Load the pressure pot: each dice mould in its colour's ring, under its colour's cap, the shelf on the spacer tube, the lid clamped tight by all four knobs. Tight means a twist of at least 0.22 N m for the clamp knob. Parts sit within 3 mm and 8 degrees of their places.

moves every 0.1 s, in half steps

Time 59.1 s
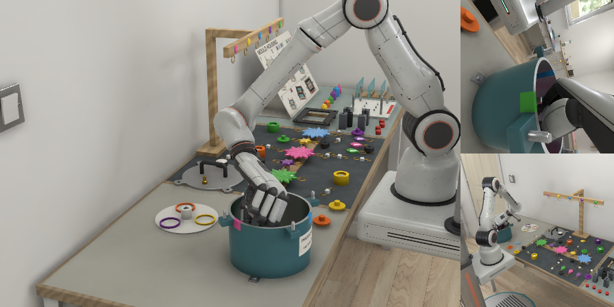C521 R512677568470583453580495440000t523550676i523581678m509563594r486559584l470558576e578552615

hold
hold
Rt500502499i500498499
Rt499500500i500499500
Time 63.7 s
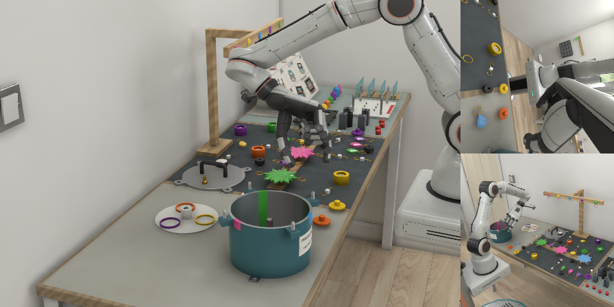C521 R552649620513583446598497518046t521520677i521613678m509562605r486557594l469555584e601552626

B470482500
B484491500
hold
hold
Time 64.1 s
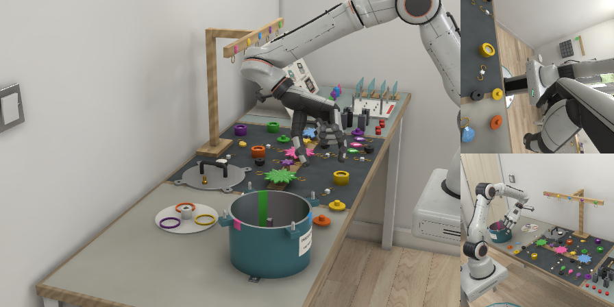C521 R559649621513583446598497518046t521520677i521613678m509562605r486557594l469555584e611552627

hold
hold
hold
R502502500
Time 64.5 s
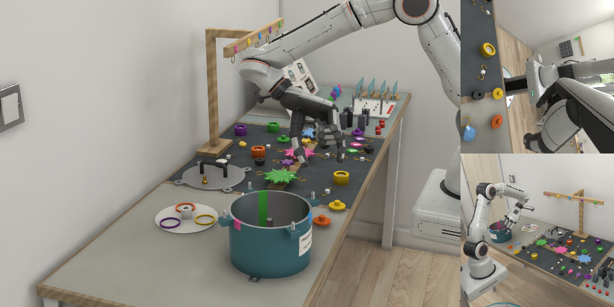C521 R558649621513583446598497519046t521520677i521613678m509562605r486557594l469555584e611552627

R502514500e500516500
R502530500e502534500
R504544501e500544500
R504552501e498546502
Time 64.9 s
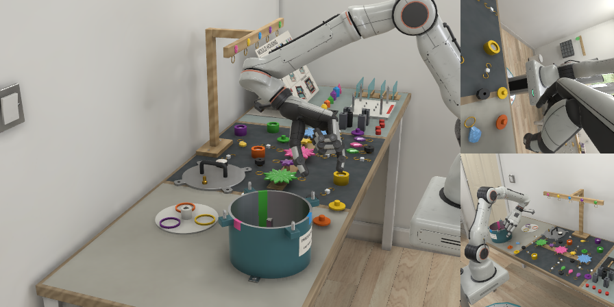C521 R558656621513583446598497519046t521520677i521613678m509562605r486557594l469555584e610558627

R502550500e498544502
R502540500e500540500
R502536500e502538500
R502538500e502540500
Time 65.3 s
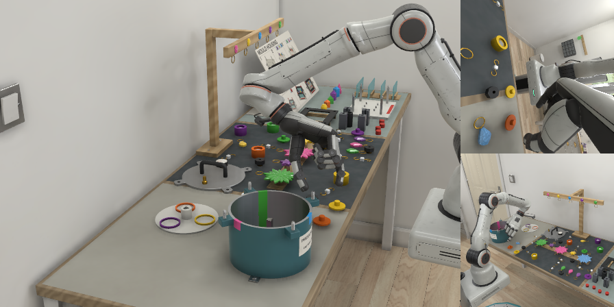C521 R558667621513583446598496518046t521520677i521613678m509562605r486557594l469555584e610568627

R502532500e504538499
R504518501e506530499
hold
R502498500
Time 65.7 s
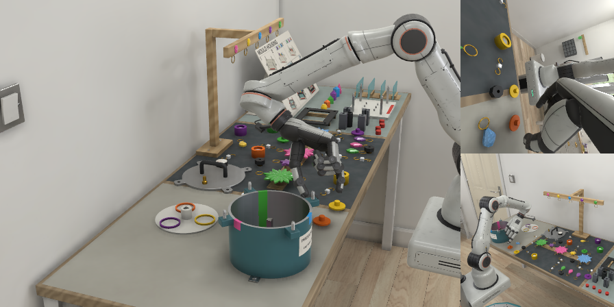C521 R559671621513583446598497518046t521520677i521613678m509562605r486557594l469555584e611574627

hold
hold
R501498506500498502500
R500496531498492508500
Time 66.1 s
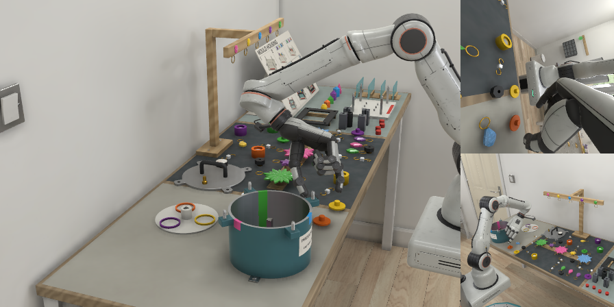C521 R558671621513583446598497519046t521520677i521613678m509562605r486557594l469555584e611574627

R497494558499482516500
R492492590497472524500
R490488610498464530500
R488488622498458530500
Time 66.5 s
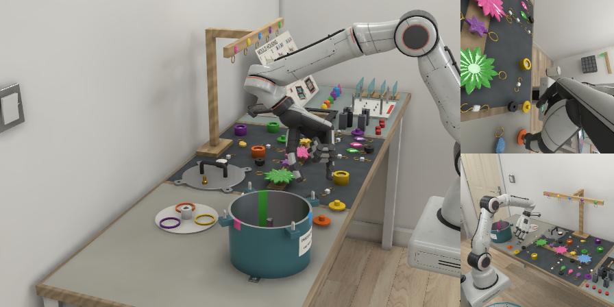C521 R556669642510583446590517541046t521520677i521613678m509562605r486557594l469555584e614572630

R488488622500454529500
R485490626501450527500
R486490624501448527500
R486492624504446523500
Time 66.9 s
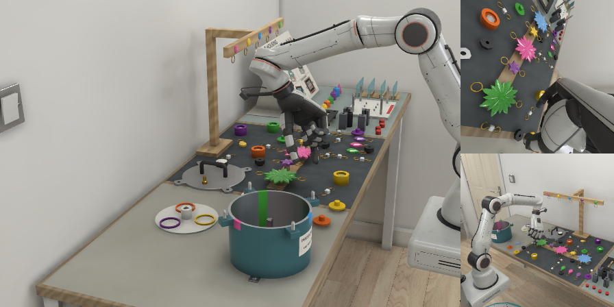C521 R552667669514584448563533570046t521520677i521613678m509562605r486557594l469555584e617572635

R485492626506444522500
R484494623506444520500
R484494623507442518500
R484496621507442516500
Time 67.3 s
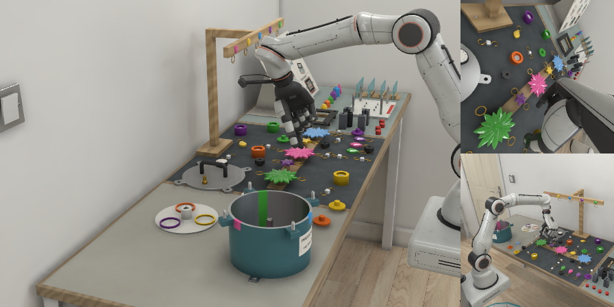C521 R549666697524587457523538590046t521520677i521613678m509562605r486557594l469555584e617573641

R482496619509442514500
R482496619512442513500
R484496619514442511500
R484498619516444509500
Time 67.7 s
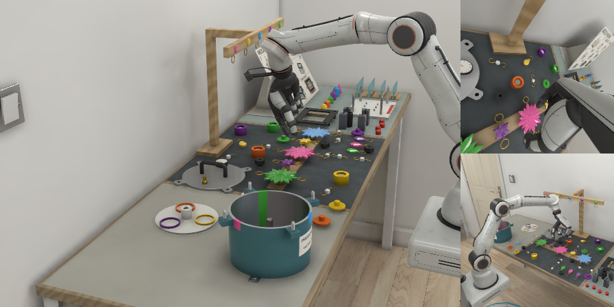C521 R545666724533591475479533592046t521520677i521613678m509562605r486557594l469555584e616576648

R485498617519446508500
R485496615519448506500
R485496615522448504500
R485498615524450505500
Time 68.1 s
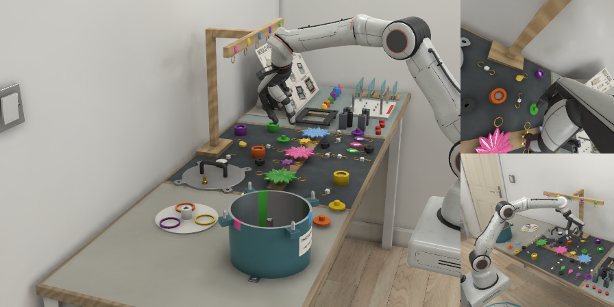C521 R542666748536593498448523582046t521520677i521613678m509562605r486557594l469555584e616580656

R487498616526452503500
R489498618528454502500
R487502616530458502500
R488508614533460500500
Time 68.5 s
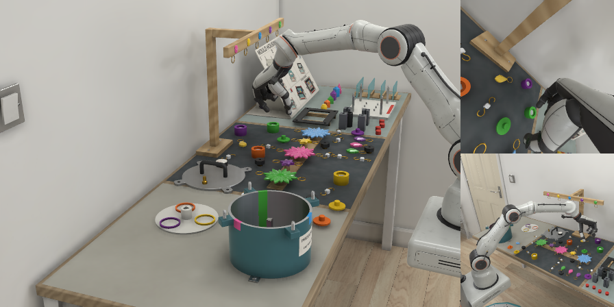C521 R538666778532590530420508560046t521520677i521613678m509562605r486557594l469555584e615587665

R490516602531466500500
R493524578524474501500
R496534552518484502500
R497544526512492502500
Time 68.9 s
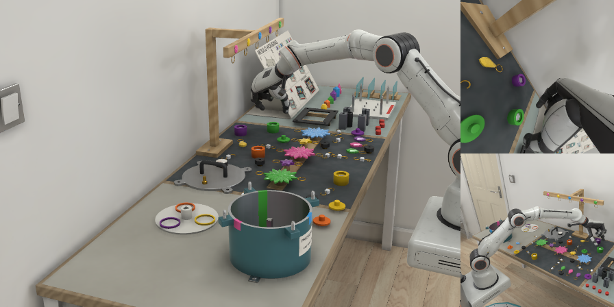C521 R537672795526584548411501546046t521520677i521613678m509562605r486557594l469555584e614594672

R499548506
R498534498
R499514496
hold
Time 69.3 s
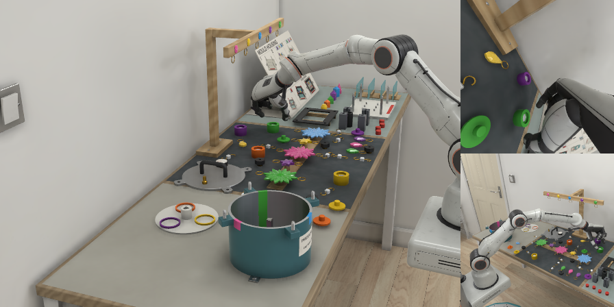C521 R536678795525583549411500546046t521520677i521613678m509562605r486557594l469555584e613595673

R500498498500500500500
hold
hold
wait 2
R501496496
